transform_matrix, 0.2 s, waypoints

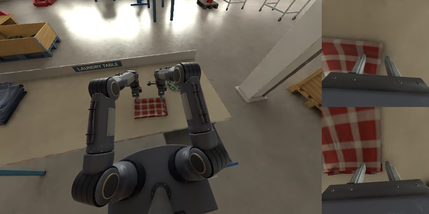R 589 -126 854, -8 0 -100, 99 -10 -8, 51. L 611 64 855, -8 1 -100, 99 -11 -8, 49. Base. Head -12 57. Camera 43 -14 1570, 53 -11 -84, -20 -98 0
right matrix: 0.104 0.991 -0.083 0.589 0.995 -0.104 0.003 -0.126 -0.006 -0.083 -0.997 0.854; gripper: 0.051
left matrix: 0.106 0.991 -0.081 0.611 0.994 -0.106 0.008 0.064 -0.001 -0.081 -0.997 0.855; gripper: 0.049
base: 0.000 0.000 0.000
head: -0.202 1.002

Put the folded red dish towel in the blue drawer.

right matrix: 0.104 0.991 -0.084 0.589 0.995 -0.104 0.003 -0.126 -0.006 -0.083 -0.997 0.844
left matrix: 0.106 0.991 -0.080 0.611 0.994 -0.106 0.008 0.064 0.000 -0.081 -0.997 0.845
